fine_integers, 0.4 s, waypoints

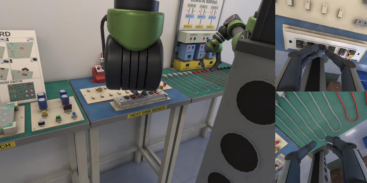R 392 -410 113, 0 0 -100, -50 -87 0, 24, tips 0 -21 146, 12 20 147, -12 20 147. L 374 14 48, 0 0 -100, 11 -99 0, 16, tips 0 18 146, 12 -15 147, -12 -15 147. Base. Camera -227 386 392, 77 -46 -43, -48 -87 7
39199,-40986,11267,30358,-8061,-9,2393,0,-2135,14567,1152,1969,14684,-1152,1967,14705,37442,1370,4788,-31361,-1726,25,1585,0,1797,14563,1151,-1479,14659,-1152,-1518,14673,0,0,0

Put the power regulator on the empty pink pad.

39196,-40984,11261,30357,-8062,-12,2442,0,-2202,14560,1152,1980,14679,-1152,1985,14706,37548,1302,5854,-31369,-1460,25,1657,0,1692,14626,1151,-1446,14672,-1152,-1532,14669,10,3,1
